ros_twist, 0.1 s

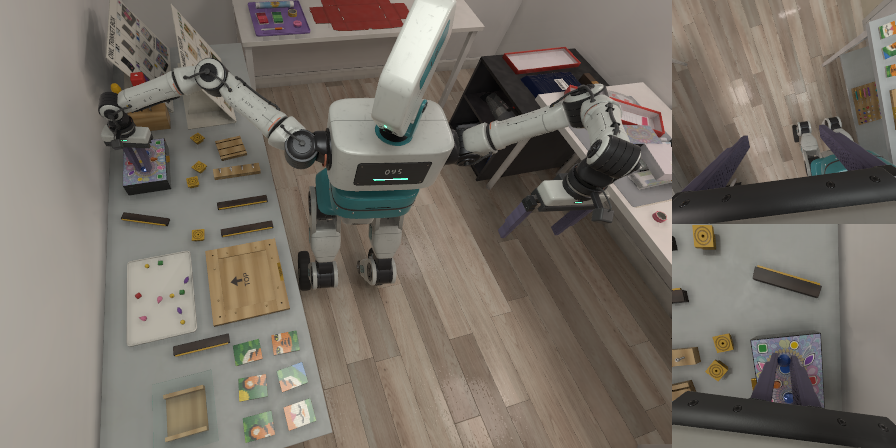R -118 -759 93, 1 0 -100, -9 -100 0, 23. L 378 276 425, 0 0 -100, 0 -100 0, 128. Base. Camera 748 -304 1121, -50 15 -85, 11 99 10

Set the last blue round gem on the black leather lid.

right_twist: {linear: {x: -0.081, y: -0.007, z: 0.000}, angular: {x: 0.00, y: 0.00, z: 0.00}}
right_gripper: {position: 0.019}
left_twist: {linear: {x: 0.000, y: 0.000, z: 0.000}, angular: {x: 0.00, y: 0.00, z: 0.00}}
left_gripper: {position: 0.128}
cmd_vel: {linear: {x: 0.000, y: 0.000}, angular: {z: 0.00}}
